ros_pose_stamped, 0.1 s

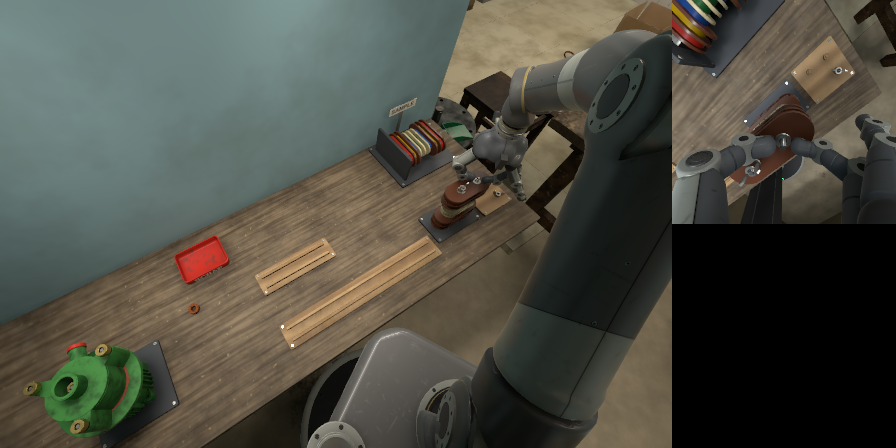R 636 111 176, 0 0 -100, 28 -96 0, 17, tips 0 -22 158, 30 100 173, 0 19 160, -30 111 168. Base. Head 29 60. Camera -2 189 846, 44 24 -87, 49 -87 0
pose: {position: {x: 0.6364, y: 0.1106, z: 0.1763}, orientation: {x: 0.990, y: 0.140, z: 0.001, w: 0.001}}
gripper: {position: 0.0172}
thumb: {thumb_x: 0.0000, thumb_y: -0.0219, thumb_z: 0.1579}
index: {index_x: 0.0303, index_y: 0.1002, index_z: 0.1733}
middle: {middle_x: 0.0000, middle_y: 0.0186, middle_z: 0.1600}
ring: {ring_x: -0.0303, ring_y: 0.1114, ring_z: 0.1680}
base: {forward: 0.0000, left: 0.0000, turn_left: 0.000}
head: {pan: 0.507, tilt: 1.049}

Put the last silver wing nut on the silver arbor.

pose: {position: {x: 0.6363, y: 0.1105, z: 0.1763}, orientation: {x: 0.990, y: 0.140, z: 0.001, w: 0.001}}
gripper: {position: 0.0193}
thumb: {thumb_x: 0.0000, thumb_y: -0.0229, thumb_z: 0.1580}
index: {index_x: 0.0303, index_y: 0.1182, index_z: 0.1623}
middle: {middle_x: 0.0000, middle_y: 0.0203, middle_z: 0.1601}
ring: {ring_x: -0.0303, ring_y: 0.1214, ring_z: 0.1600}
base: {forward: 0.0001, left: 0.0000, turn_left: 0.000}
